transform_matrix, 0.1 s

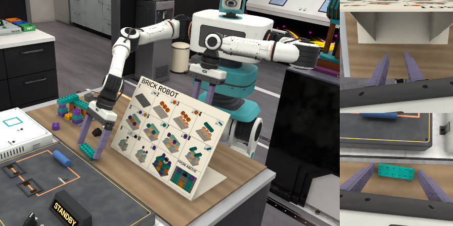R 703 -246 36, 38 -14 -91, -35 -94 0, 114. L 451 70 187, 21 -2 -98, -9 -100 0, 41. Base. Camera 1528 542 748, -79 -43 -44, -51 86 6
right matrix: 0.858 -0.349 0.377 0.703 -0.318 -0.937 -0.143 -0.246 0.403 0.003 -0.915 0.036; gripper: 0.114
left matrix: 0.974 -0.092 0.207 0.451 -0.089 -0.996 -0.021 0.070 0.208 0.002 -0.978 0.187; gripper: 0.041
base: 0.000 0.000 0.000

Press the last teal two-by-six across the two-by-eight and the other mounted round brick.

right matrix: 0.857 -0.349 0.379 0.703 -0.318 -0.937 -0.144 -0.246 0.405 0.002 -0.914 0.032; gripper: 0.079
